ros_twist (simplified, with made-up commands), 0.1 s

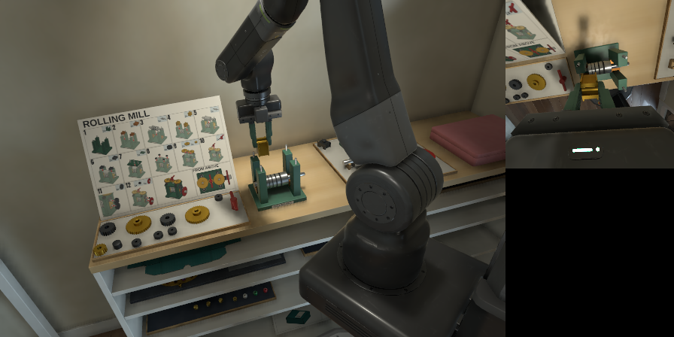R 465 -86 190, -1 -1 -100, -57 -82 1, 29. Camera -110 457 629, 63 -55 -55, -70 -71 -9

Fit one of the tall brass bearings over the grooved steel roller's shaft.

twist: {linear: {x: 0.008, y: 0.048, z: -0.008}, angular: {x: 0.02, y: -0.03, z: 0.18}}
gripper: {position: 0.001}
